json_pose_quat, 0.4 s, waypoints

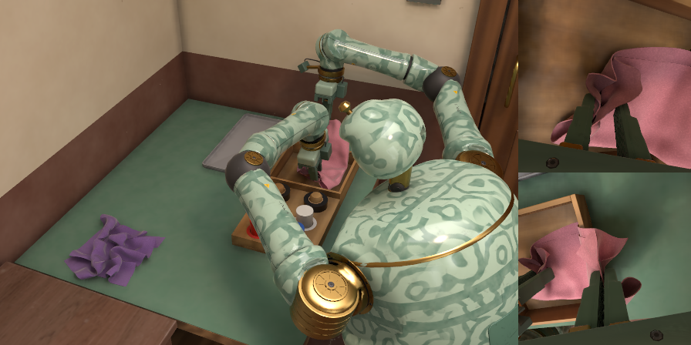R 621 -297 120, -3 10 -99, 39 -91 -10, 2. L 555 -185 34, 10 -27 -96, 38 -88 28, 22. Base. Camera -257 764 955, 59 -54 -59, -69 -72 -3
{"right": {"position": [0.621, -0.297, 0.120], "rotation": [0.053, -0.978, -0.201, 0.003], "gripper": 0.002}, "left": {"position": [0.555, -0.185, 0.034], "rotation": [0.142, 0.970, 0.198, 0.023], "gripper": 0.022}, "base": [0.000, 0.000, 0.000]}

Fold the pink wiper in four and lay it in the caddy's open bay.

{"right": {"gripper": 0.000}, "left": {"position": [0.549, -0.172, 0.047], "rotation": [0.142, 0.970, 0.198, 0.024]}}
